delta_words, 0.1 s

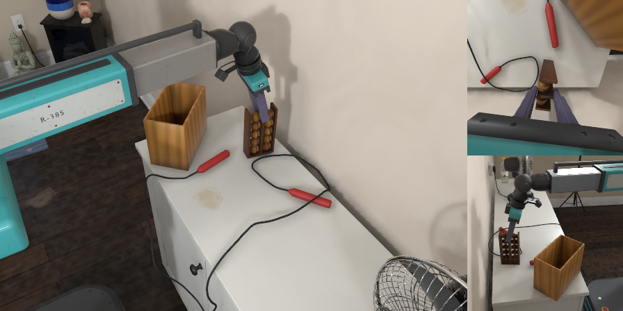R 92 761 982, 24 97 9, -36 0 93, 41. Camera 921, 1 69 72, 100 -1 0

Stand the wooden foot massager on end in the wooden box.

R left 1 up 13 tipaway 0 close 18
